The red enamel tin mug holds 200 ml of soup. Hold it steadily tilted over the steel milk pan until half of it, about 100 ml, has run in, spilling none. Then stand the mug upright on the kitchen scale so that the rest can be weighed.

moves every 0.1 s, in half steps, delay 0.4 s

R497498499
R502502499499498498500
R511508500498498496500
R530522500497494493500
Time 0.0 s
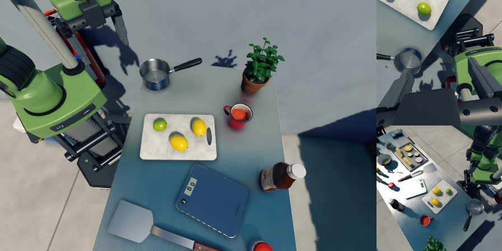C564 R451578339500600500424500435094e386521343

R549536499494490490500
R567550500492486486500
R580556499491486484500
R586560499491484484500
R586560499490484482500
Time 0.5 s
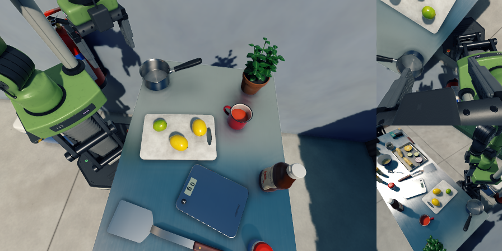C564 R456582339503600498426501432094e388521343

R586560499492484482500
R587558501492484482500
R589560500490484482500
R590558502490484482500
R590558502492484482500
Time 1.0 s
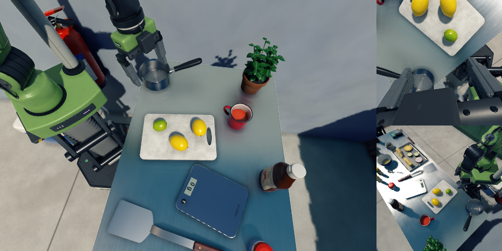C564 R478598339517598492437504423094e402526345

R589558500492484480500
R586560499490484480500
R587560501490484480500
R588560502491482478500
R587558501491480478500
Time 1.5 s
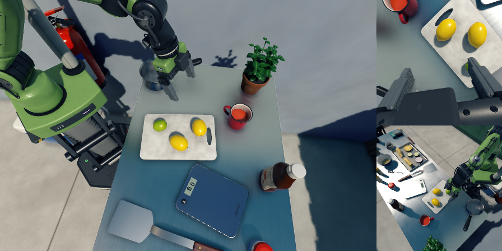C564 R502614339532594488449506414094e419537347

R582558500488480477500
R579558502487478475500
R568554502487478475500
R551544498488480477500
R532528498492484480500
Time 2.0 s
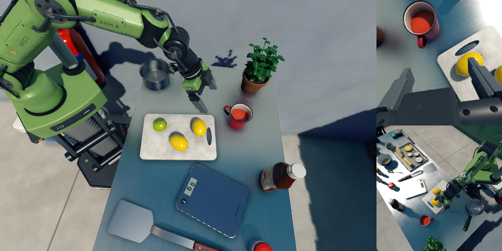C564 R525631339550586486465505406094e434553348

R515516500495488487500
R504506500497494493500
hold
hold
hold
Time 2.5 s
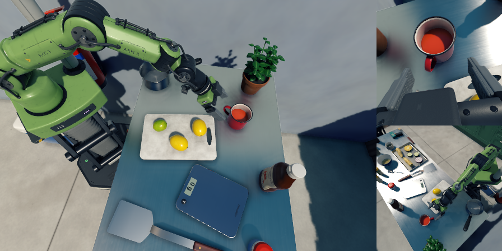C564 R540643339567573488482501402094e442568348

hold
hold
R496494500
hold
R496494500
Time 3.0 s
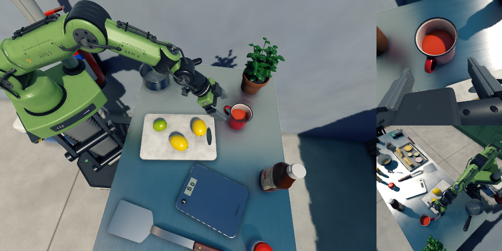C564 R540644339568572489484500401094e443569348

hold
hold
R502502499498498496500
R510510498500498494500
R522520495498500490500
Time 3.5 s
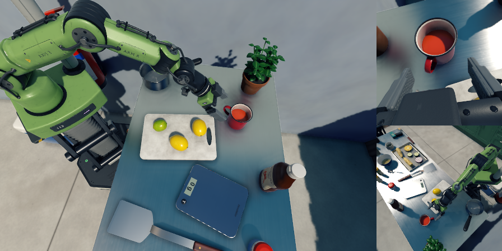C564 R540643339569572489484500401094e443568348

R534528492498500486500
R543532493497500482500
R546530491496500480500
R544526492497500482500
R540522492498500484500
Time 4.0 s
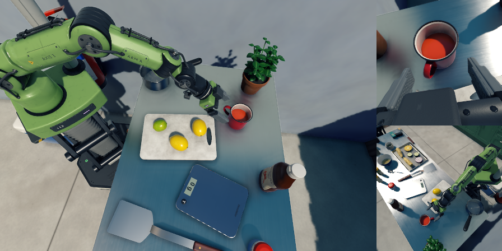C564 R544647338572568488484500401094e444572348

R532516493498500486500
R522510495497500488500
R516506496499500492500
R510504498500500494500
R504502498
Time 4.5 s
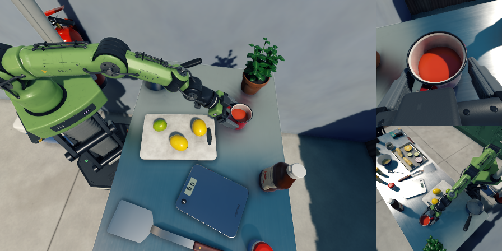C564 R556655336582556487484500401094e449591347

hold
hold
R496496502499500498478
hold
hold
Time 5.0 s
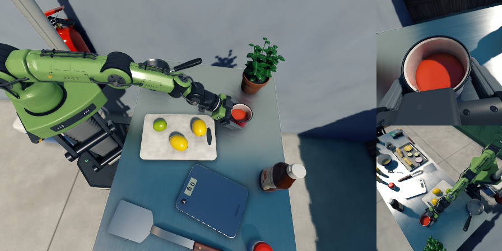C564 R560657336584552486484500401094e449602346

hold
hold
hold
hold
hold
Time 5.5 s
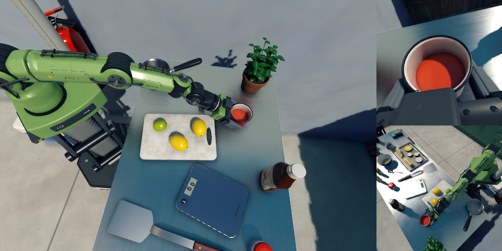C564 R560657336585551486484499401084e449603347

hold
hold
R494494500
hold
hold
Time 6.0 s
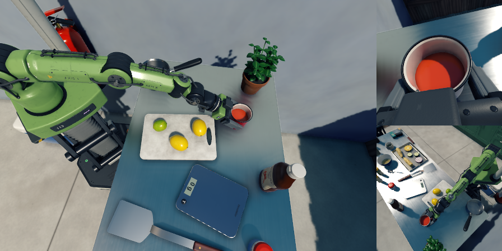C564 R560657336585551486484499401083e449603347

R496494500
hold
hold
hold
hold
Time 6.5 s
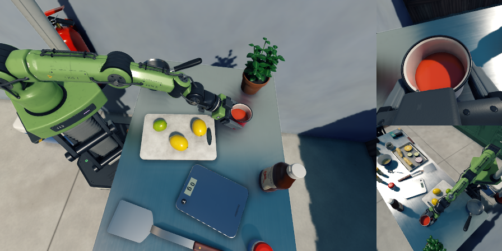C564 R560657336585551486484499401083e449602347

Re497504488
hold
R495490498
R494480500
R493464503
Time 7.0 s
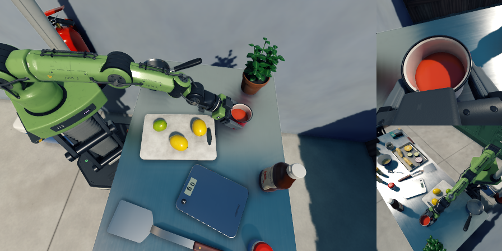C564 R560657336585551486484499401083e449602347

R487446505500498500500
R474436511
R459432517500498500500e485402491
R442436527500498500500e478396494
R426444535502496499500e468394502
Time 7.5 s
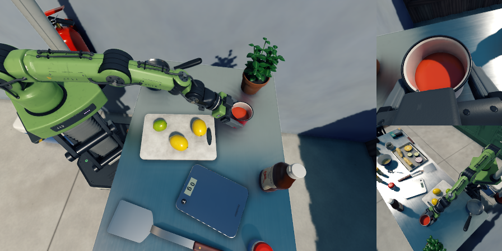C564 R559653336585551486484499401083e449598345

R413456541e463402511
R406468546500496500500
R403476547498496501500
R403482547497498503500
R402486545498498505500
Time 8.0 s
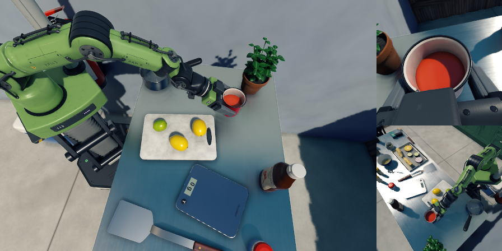C564 R546638342585551489487500401083e444572344

R402490545498498505500
R402492545496498506500
R402494545494498507500
R400496546494498507500
R400498546493498509500
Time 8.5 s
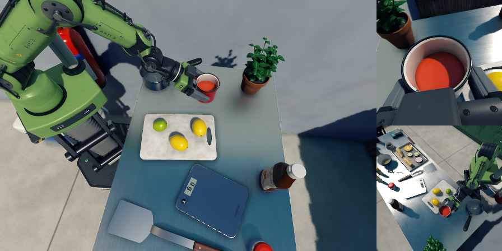C564 R521633354584553491490498401083e434553349

R402498545493498509500
R401498543493498509500
R399498544493498509500
R399500544492498512500
R403500543490500513500
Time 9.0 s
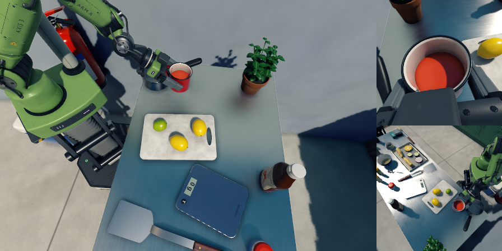C564 R496633366580559490493492401083e424543359

R406502539488500514500
R417500535490498513500
R431500527492498512500
R451500518493500509500
R468500511494500507500
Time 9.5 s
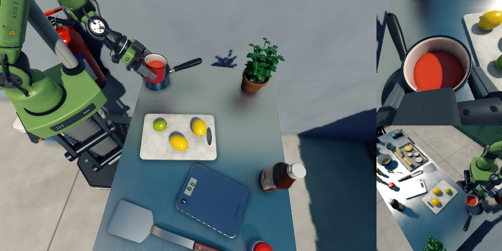C564 R471633378574566487496485401083e413538372

R482500508
hold
hold
hold
hold
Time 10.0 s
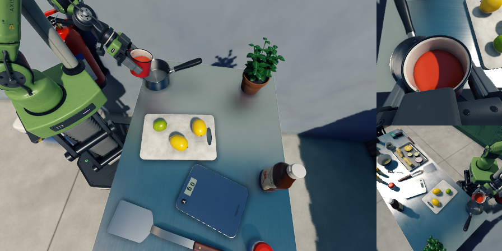C564 R457633384569571483499478402083e405536378

hold
R501498497
hold
hold
hold
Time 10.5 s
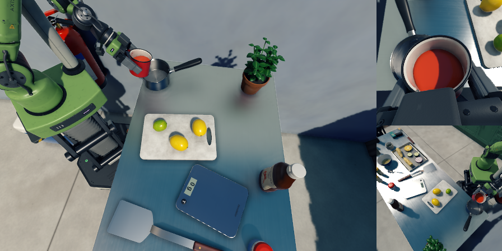C564 R457634384569571483499478402083e405536378

hold
hold
hold
hold
hold
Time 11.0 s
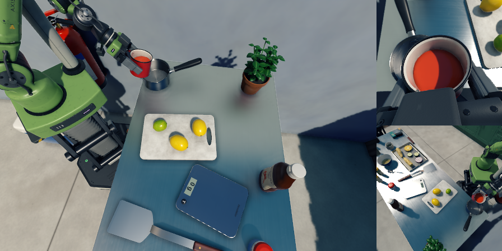C564 R457634383569571483499478402083e405536378

hold
hold
R497496499497500503500
R496496500496500506500
R495494498491502510500
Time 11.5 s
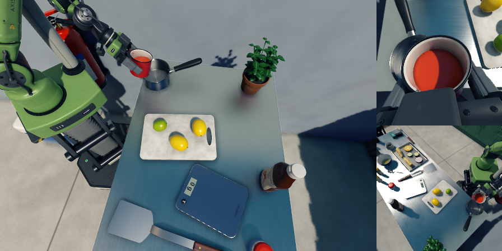C564 R457634384569571483499478402083e405536378

R494494496488502514500
R494494496487500516500
R494494496486500519500
R497494497486500519500
R497494497487500516500
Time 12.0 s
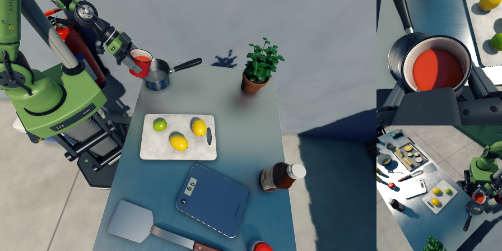C564 R457634383564574479499473404083e405535377

R495496498487500516500
R495496498488500514500
R497496499490500513500
R497496497491500510500
R497496497493500509500
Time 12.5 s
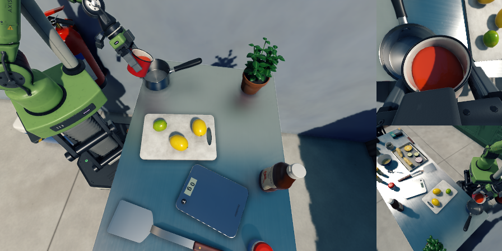C564 R456633383551580470505462408083e406535375

R497496499493500509500
R497496499493500509500
R497496499492500508500
R497496499492500508500
R497496499493500509500
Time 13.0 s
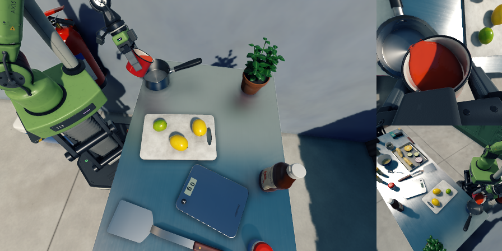C564 R456633382542583463509455411083e407536377

R499496498493500509500
R499498498493500509500
R497498499493500509500
R496498502493500509500
R498498501492500508500
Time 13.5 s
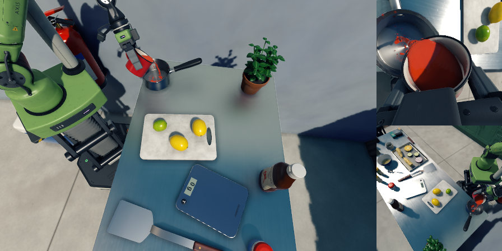C564 R456633382535583457513450414083e409538379

R499498498492500508500
R497496499493500509500
R497498499493500509500
R499498498494500507500
R499498498495500504500
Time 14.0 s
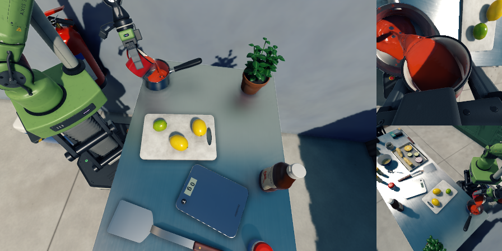C564 R456634383528583452518446418083e411541381

hold
R497496499
R497496499500500500500
hold
hold
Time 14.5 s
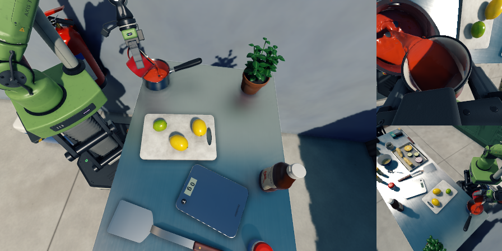C564 R456634383522582447521443421083e412544384

hold
hold
hold
hold
hold
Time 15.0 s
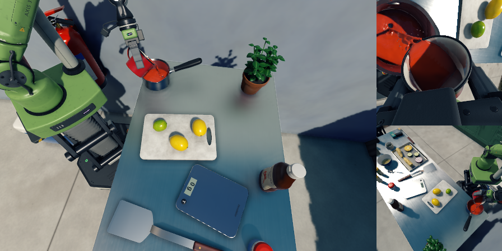C564 R456634383522582447521443421083e412544385

hold
hold
hold
hold
hold
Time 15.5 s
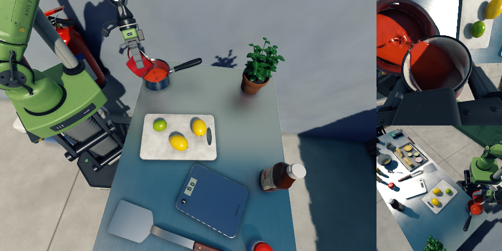C564 R456634383522582447521443421083e412544385

hold
hold
R497496499502500499500
R497496499504500494500
R497494497510500487500
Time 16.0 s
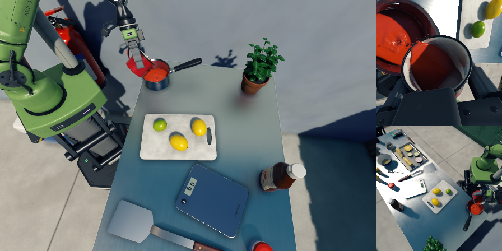C564 R456634383522582447521443421083e412544385

R497494497515500483500
R497494499517500478500
R499494498520500474500
R500494496523500471500
R504492490523500471500
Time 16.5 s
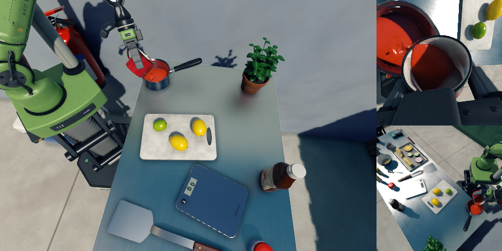C564 R456634382527583451518446418083e411542383

R511492480523500471500
R522490469522500469500
R534488451522500469500
R542488435523500471500
R549486421522500474500
